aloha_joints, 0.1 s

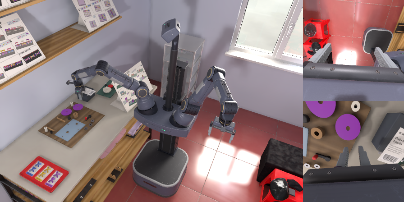R joints 50 39 -44 71 27 60 -29, 186 -713 117, -1 0 -100, -89 -46 0, 24. L joints 28 1 2 79 -18 91 -28, 342 463 407, 0 0 -100, 0 -100 0, 110. Torso joints 536. Base. Camera 1375 497 1441, -70 -32 -64, -45 89 4
[0.488, 0.016, 0.040, 1.374, -0.315, 1.594, -0.481, 1.00, 0.873, 0.678, -0.766, 1.245, 0.466, 1.043, -0.511, 0.22, 0.536, 0.000, 0.000, 0.000]

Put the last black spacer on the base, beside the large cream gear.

[0.488, 0.016, 0.040, 1.374, -0.315, 1.595, -0.481, 1.00, 0.856, 0.732, -0.743, 1.222, 0.479, 1.008, -0.481, 0.22, 0.536, 0.000, 0.000, 0.000]
